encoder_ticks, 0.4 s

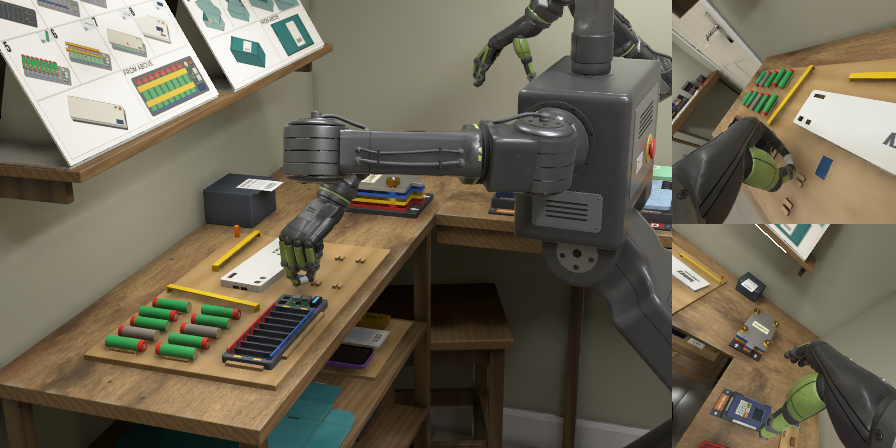R joints -39 76 91 136 99 -103 33, 267 -381 266, 0 0 -100, 100 0 0, 96, tips 15 -12 123, 21 106 124, 4 106 125, -13 107 122, -28 104 102. L joints 95 30 -110 111 66 -102 144, 452 178 34, 0 1 -100, -46 -89 -1, 4, tips 15 -34 124, 16 -60 125, 7 -45 63, -10 -42 56, -22 -41 51. Torso joints 344. Base. Camera -307 1585 721, 41 -84 -35, -90 -43 -3
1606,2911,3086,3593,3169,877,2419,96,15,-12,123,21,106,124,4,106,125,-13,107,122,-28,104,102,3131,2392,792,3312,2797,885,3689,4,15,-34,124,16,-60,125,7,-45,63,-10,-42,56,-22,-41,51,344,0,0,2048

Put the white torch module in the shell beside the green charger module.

1606,2911,3086,3593,3169,877,2419,96,15,-12,123,21,106,124,4,106,125,-13,107,122,-28,104,102,3125,2383,787,3309,2791,876,3703,0,15,-42,121,16,-51,123,7,-45,63,-10,-42,57,-21,-41,52,344,0,0,2048
